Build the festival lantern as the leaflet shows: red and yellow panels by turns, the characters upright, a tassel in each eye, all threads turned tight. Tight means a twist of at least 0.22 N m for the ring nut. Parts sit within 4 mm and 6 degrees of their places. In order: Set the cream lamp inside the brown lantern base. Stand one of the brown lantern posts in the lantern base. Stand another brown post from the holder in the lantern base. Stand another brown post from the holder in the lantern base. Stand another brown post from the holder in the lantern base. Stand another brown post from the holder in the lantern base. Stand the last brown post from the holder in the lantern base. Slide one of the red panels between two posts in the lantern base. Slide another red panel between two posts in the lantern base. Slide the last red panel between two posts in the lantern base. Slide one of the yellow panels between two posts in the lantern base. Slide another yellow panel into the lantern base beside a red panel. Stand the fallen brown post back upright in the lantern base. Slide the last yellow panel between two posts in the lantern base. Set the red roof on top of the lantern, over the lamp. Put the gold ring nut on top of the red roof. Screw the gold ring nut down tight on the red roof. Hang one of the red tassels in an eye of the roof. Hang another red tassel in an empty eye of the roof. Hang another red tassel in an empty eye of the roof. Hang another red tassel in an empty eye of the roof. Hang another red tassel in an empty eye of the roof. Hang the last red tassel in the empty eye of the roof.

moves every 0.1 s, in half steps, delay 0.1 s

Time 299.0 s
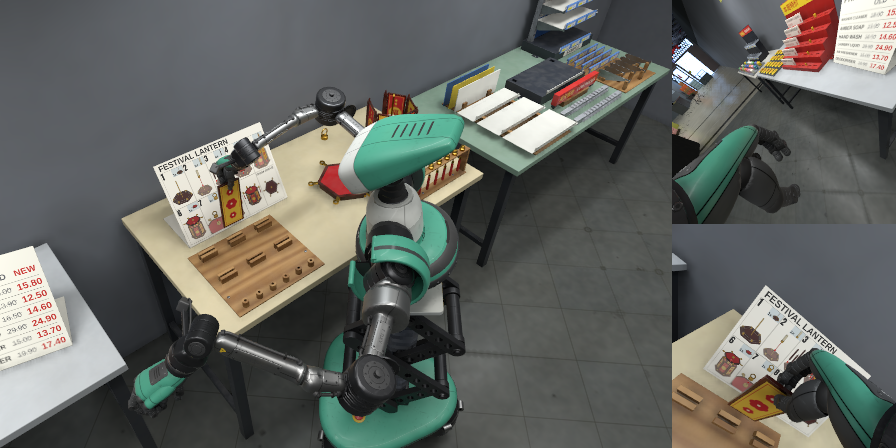C544 R422773572496600504433495574002t515539624i524555625m507555626r490543556l478542551e502723612 L422750376500600500593500536042t515481625i524425626m507425625r490460566l479461559e524734377

R567486583
R565486582500500497500
R565490582
R565486582498498499500
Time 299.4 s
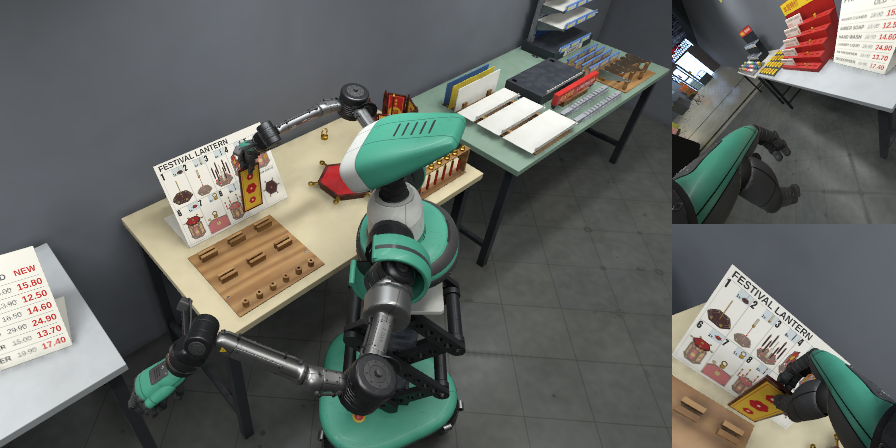C544 R438770592497600503433496574002t515539624i524555625m507555626r490543556l478542551e521726625 L422750376500600500593500536042t515481625i524425626m507425625r490460566l479461559e524733377

R565486582
R568486582
R565486582
R564488584500500497500e589544504
